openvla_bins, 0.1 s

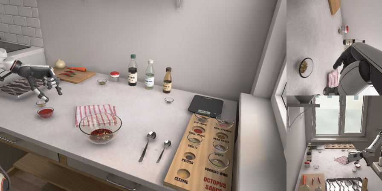R -461 -3 1090, 59 81 3, 48 -37 79, 40, tips 21 24 177, 21 108 178, 9 62 106, -14 57 94, -30 56 85. Base. Camera 568, 5 -90 -44

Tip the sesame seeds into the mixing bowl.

111 127 131 128 127 128 74 128 128 128 128 128 128 128 128 128 128 128 128 128 128 128 128 128 128
